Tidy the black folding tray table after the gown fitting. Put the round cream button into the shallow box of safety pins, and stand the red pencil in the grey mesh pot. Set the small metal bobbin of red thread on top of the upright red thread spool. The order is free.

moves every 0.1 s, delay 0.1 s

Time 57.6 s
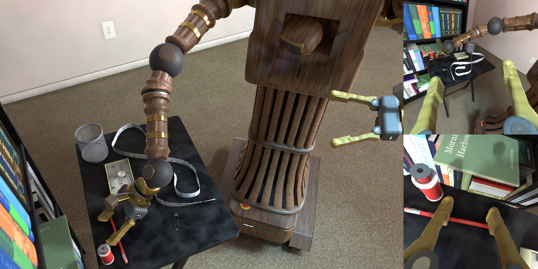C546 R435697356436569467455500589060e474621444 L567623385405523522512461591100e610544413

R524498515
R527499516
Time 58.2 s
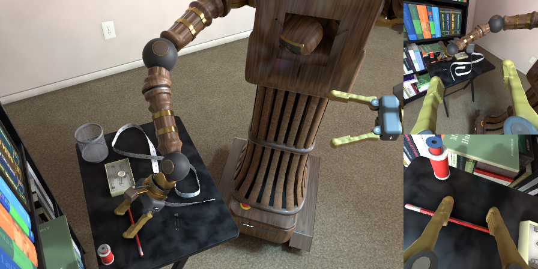C546 R447697362436569467454500589060e469618447 L567623385405523522512461591100e610544413

R513499508
R508499506
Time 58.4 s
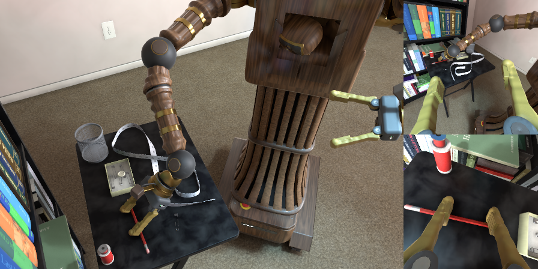C546 R449697363436569467454500589060e469618447 L567623385405523522512461591100e610544413

R504498504
R500492502
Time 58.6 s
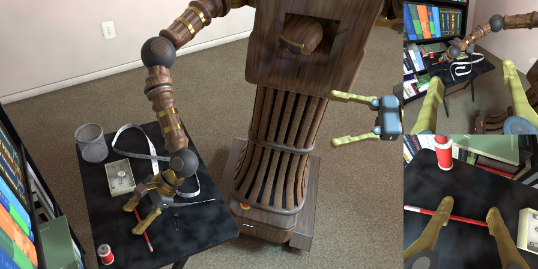C546 R450697364436569467454500589060e469618447 L567623385405523522512461591100e610544413

R497486501500501499500
R497482502501504498500
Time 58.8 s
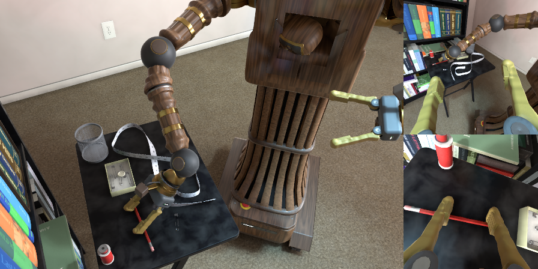C546 R450696364436569467454500589060e468617447 L567623385405523522512461591100e610544413

R499484506502509495474
R500488508503514493500
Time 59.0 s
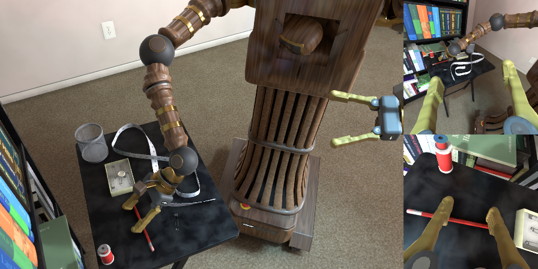C546 R450693364436570469456500590060e468616447 L567623385405523522512461591100e610544413

R501491509503518491500
R502494510504520490500
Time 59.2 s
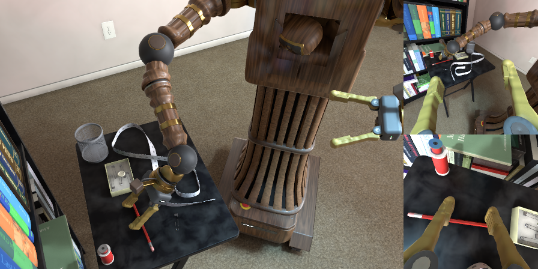C546 R449691365437574475464501593039e469615446 L567623385405523522512461591100e610544413

R503495510503520489500
R503495511503521488500
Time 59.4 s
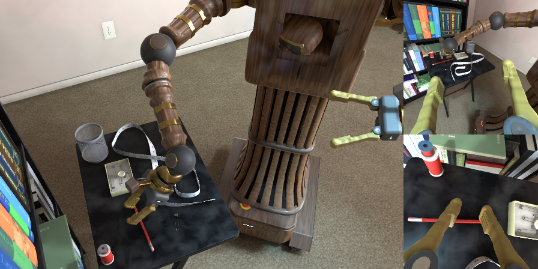C546 R450690366439578484475500597034e471615445 L567623385405523522512461591100e610544413

R503495512502521488500
R503496512501521488500
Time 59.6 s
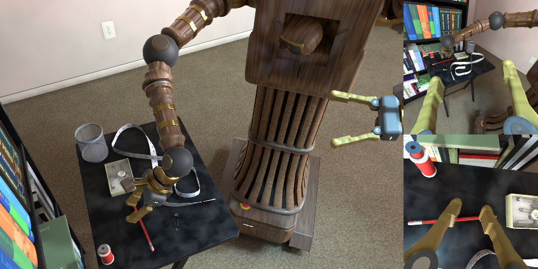C546 R450690367443582492487500599034e472615443 L567623385405523522512461591100e610544413

R503496512500521488500
R503496511499521488500
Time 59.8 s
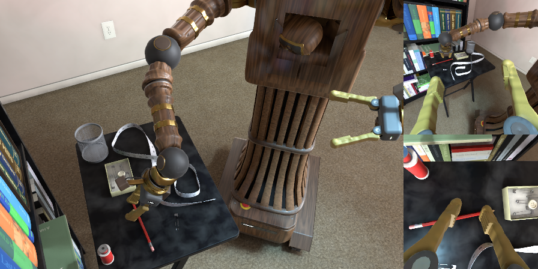C546 R450689369448586500499500600034e473615442 L567623385405523522512461591100e610544413

R503496511499521488500
R503496511498521488500
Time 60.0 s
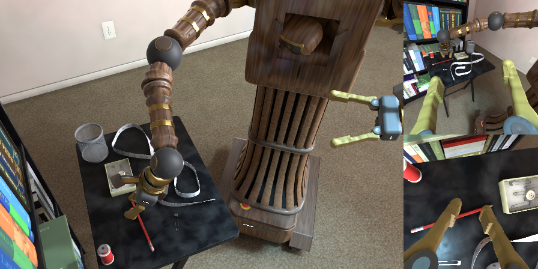C546 R450689370455589505511500599034e474615442 L567623385405523522512461591100e610544413

R504496512498521489500
R504496512497521489500
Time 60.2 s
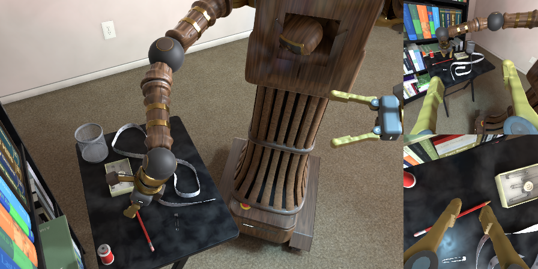C546 R450689370462592509523500597034e476615441 L567623385405523522512461591100e610544413

R505496512496521489500
R504496512495521489500
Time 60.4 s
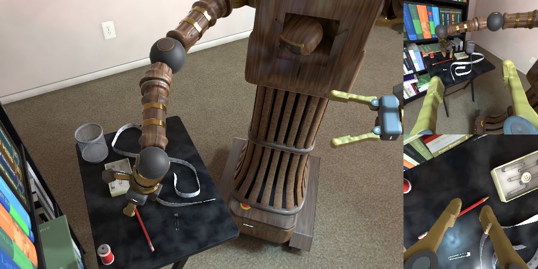C546 R451689371469594512535499594034e476615440 L567623385405523522512461591100e610544413

R504496512495521490500
R503496512494521490500
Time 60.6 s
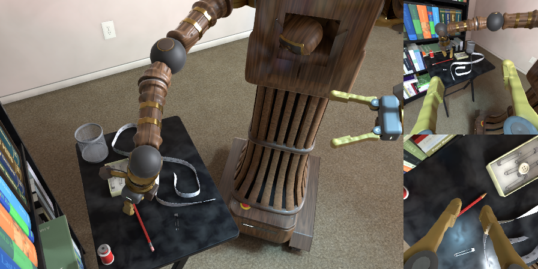C546 R451688372476596513546499589034e476615441 L567623385405523522512461591100e610544413

R504496511493521490500
R503496510492520491500
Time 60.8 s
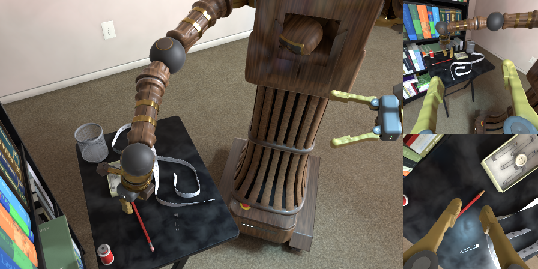C546 R451688373484598512556499583034e474615442 L567623385405523522512461591100e610544413

R503496508492520491500
R503497508491521492500
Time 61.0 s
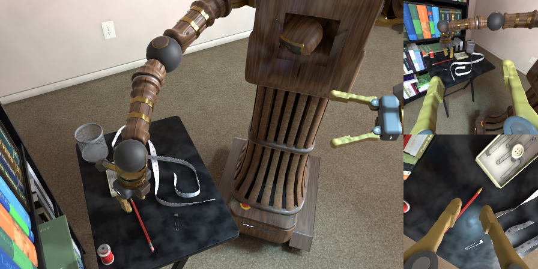C546 R451688373490599509565500576034e471615444 L567623385405523522512461591100e610544413

R503497507491521492500
R502496507491520493500
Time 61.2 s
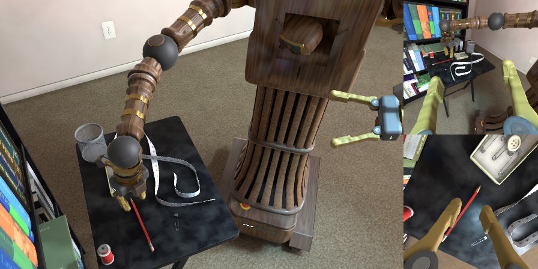C546 R451688374496600506574500567034e468615447 L567623385405523522512461591100e610544413

R501496506491519494500
R501497506492516495500
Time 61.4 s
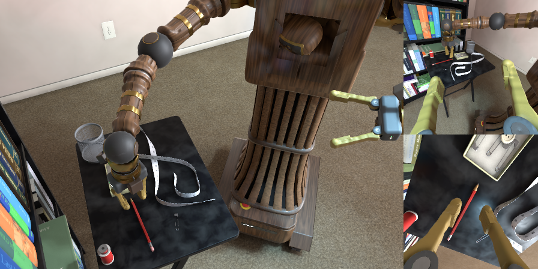C546 R451688374500600501581500558034e465616450 L567623385405523522512461591100e610544413

R500497506493513496500
R501497505495509497500
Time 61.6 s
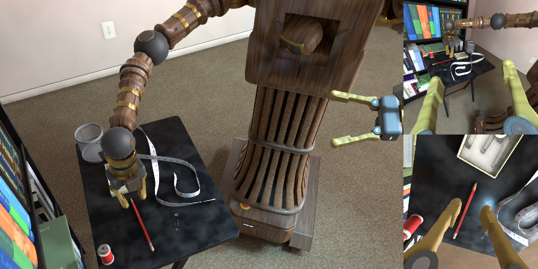C546 R451688374502600496586500550034e462616454 L567623385405523522512461591100e610544413

hold
hold
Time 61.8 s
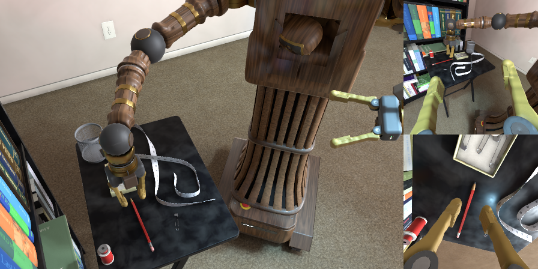C546 R451687375504600493589500546034e461616455 L567623385405523522512461591100e610544413

hold
hold
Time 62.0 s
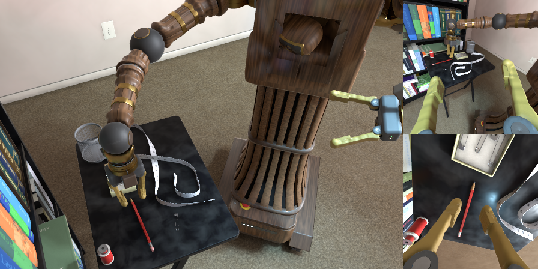C546 R451687375504600493589500545034e461616455 L567623385405523522512461591100e610544413

R502506501500499500486
R503514498
R504521498
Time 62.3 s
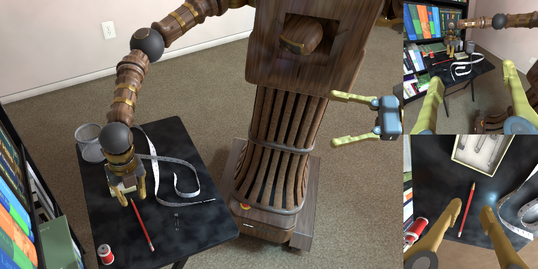C546 R451688374504600493589499546025e462617454 L567623385405523522512461591100e610544413

R504523499
R504520501499500501500
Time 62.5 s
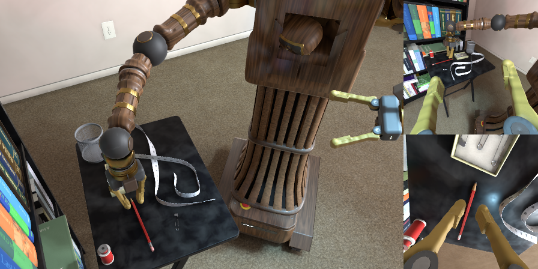C546 R451692373505600493589499546020e465619452 L567623385405523522512461591100e610544413

R504517503
R504512504
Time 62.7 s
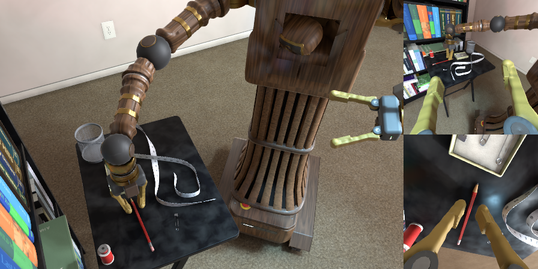C546 R451696373504600493589499546020e466621451 L567623385405523522512461591100e610544413

R503509505
hold
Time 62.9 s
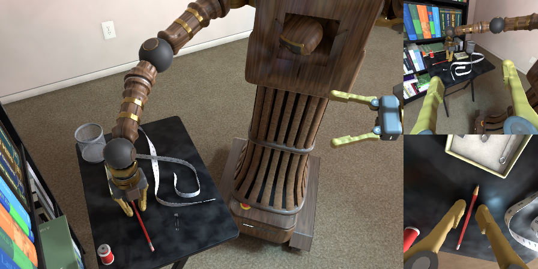C546 R451698372504600493589500546020e467621450 L567623385405523522512461591100e610544413

L501500501
hold
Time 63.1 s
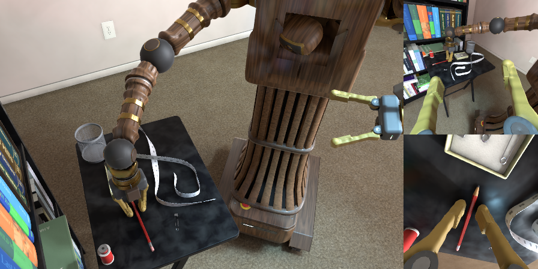C546 R451698372504600492589500546020e467621450 L567623385405523522512461591100e610544413

R503504506500500500490
R503504506500500500490
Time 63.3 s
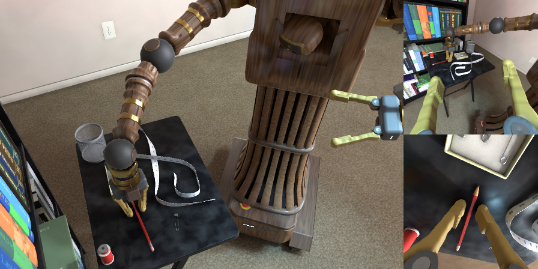C546 R451698372504600493589500546020e468621450 L568623385405523522512461591100e610544413

R503504506500500500490
R503503506500500500491
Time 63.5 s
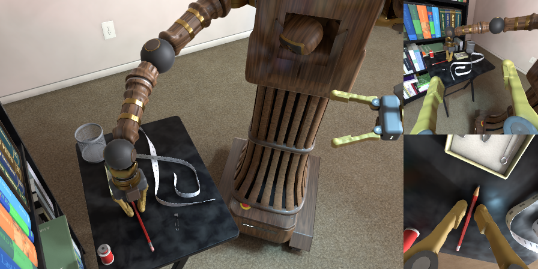C546 R451699372504600493589500546009e468621450 L568623385405523522512461591100e610544413

hold
hold
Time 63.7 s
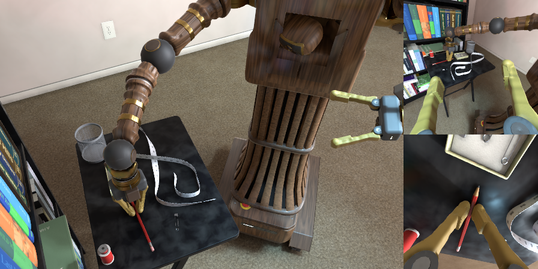C546 R451699372504600493589500546005e468621449 L568623385405523522512461591100e610544413

hold
hold
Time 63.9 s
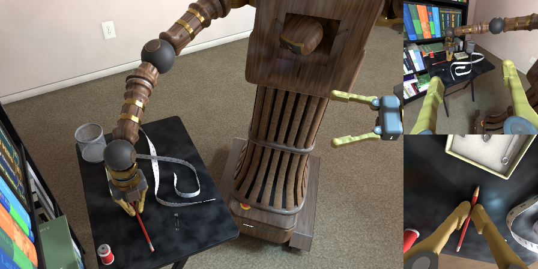C546 R451699372504600493589500546004e468621449 L568623385405523522512461591100e610544413

R503493506
R503483506500499500500
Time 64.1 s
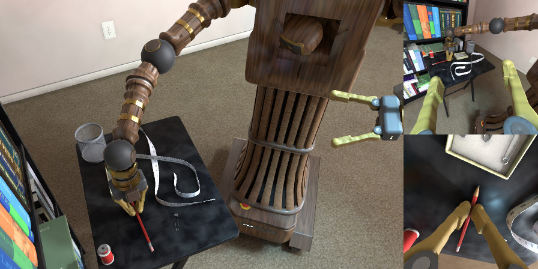C546 R451699372504600493589500546004e468621450 L568623385405523522512461591100e610544413

R502466506502497501500
R502451506505493503500
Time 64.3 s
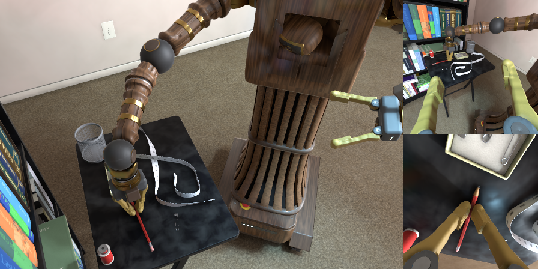C546 R451697372504600493589500546004e466620451 L567623385405523522512460591100e610544413

R501448506509488506500
R502451506512484508500
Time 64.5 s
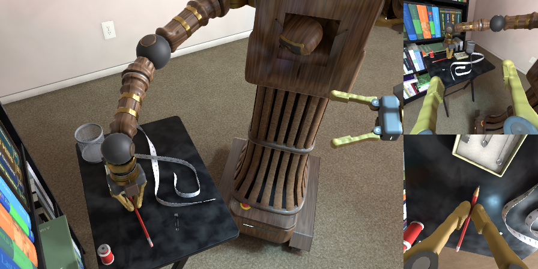C546 R451689373502600496587500549004e465615450 L567623385405523522512461591100e610544413

R503454507513482509500
R503456507513481510500
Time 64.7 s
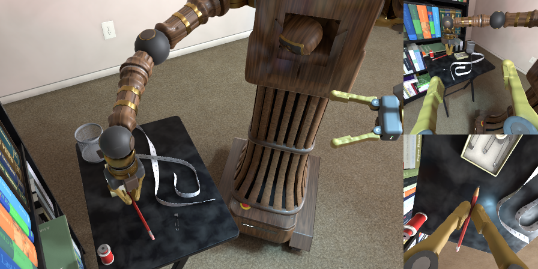C546 R450681373497600503582500557004e466611447 L567623385405523522512461591100e610544413

R502457508513481511500
R501458508512481511500
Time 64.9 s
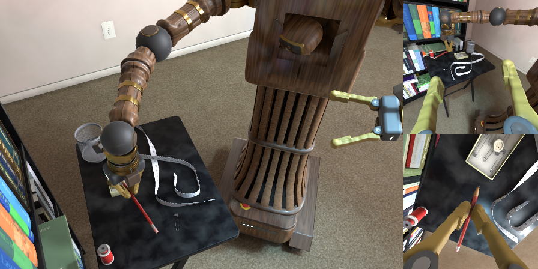C546 R450674374491599510575500566004e468607445 L567623385405523522512461591100e610544413

R499458509512481512500e525487479
R497458510511480513500
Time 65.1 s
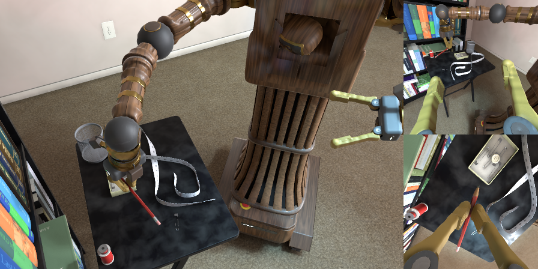C546 R449668374483597515568500573004e469604444 L567623385405523522512461591100e610544413

R494459513510480513500
R491461515509481514500
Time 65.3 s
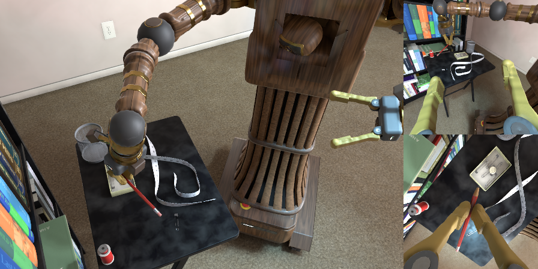C546 R448661375474595519560500580004e468601444 L567623385405523522512461591100e610544413

R488463517509482514500
R484466520508482515500
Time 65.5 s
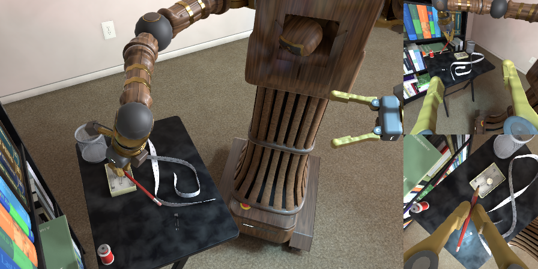C546 R447654377464591520550501587004e466598446 L567623385405523522512461591100e610544413

R481469522507482515500
R478473525506482515500
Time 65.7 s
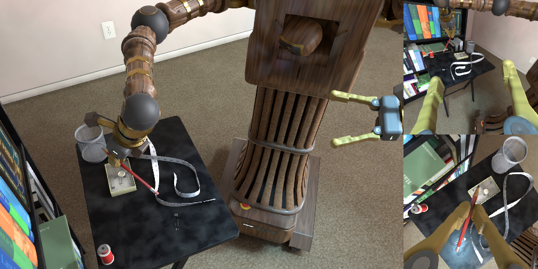C546 R444649380455587520541501591004e463595449 L567623385405523522512461591100e610544413

R476477526505482516500
R475481528505482516500
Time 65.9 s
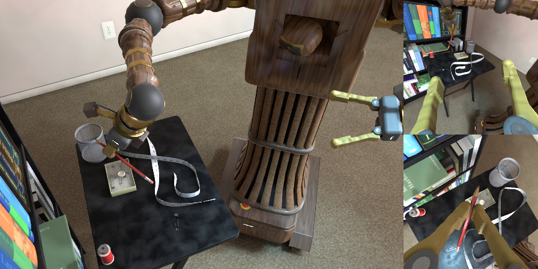C546 R440644384445582517531501595004e459593454 L567623385405523522512461591100e610544413

R474485529504482516500
R473488530503482516500
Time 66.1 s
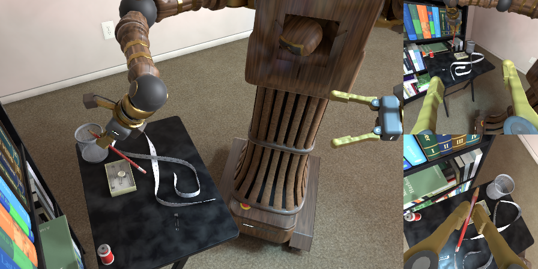C546 R435641388436576512520501598004e455591460 L567623385405523522512461591100e610544413

R472491530502482517500
R473494530501481517500
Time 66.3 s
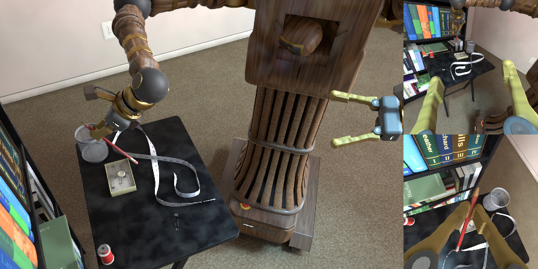C546 R431639392428569506510501600004e451590466 L567623385405523522512461591100e610544413

R473496530501481517500
R473497531500482516500
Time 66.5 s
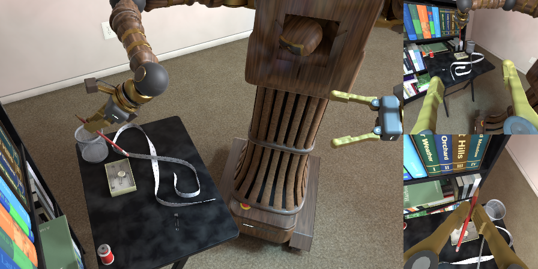C546 R426639397421562498499501600004e447590474 L567623385405523522512461591100e610544413

R473498531499482516500
R473498530497482516500
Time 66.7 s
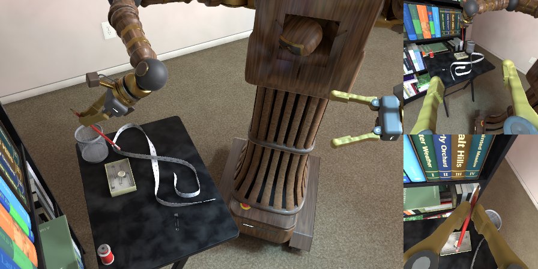C546 R421638402417554490488500599004e444591483 L567623385405523522512461591100e610544413

R474498530496482516500
R474497530496482516500
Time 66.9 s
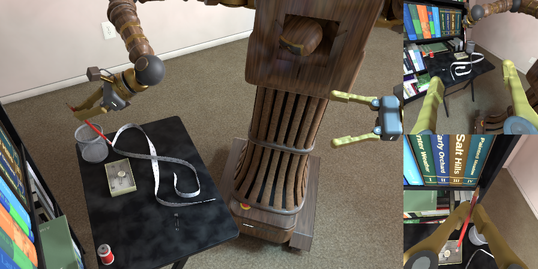C546 R417638406414546480478500598004e442593492 L567623385405523522512461591100e610544413

R475497530496483515500
R476497529496485513500
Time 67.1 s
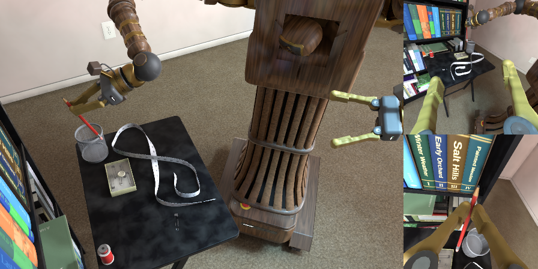C546 R412638411412538470468500595004e441595503 L567623385405523522512461591100e610544413

R478498528496489510500
R480499525497493506500
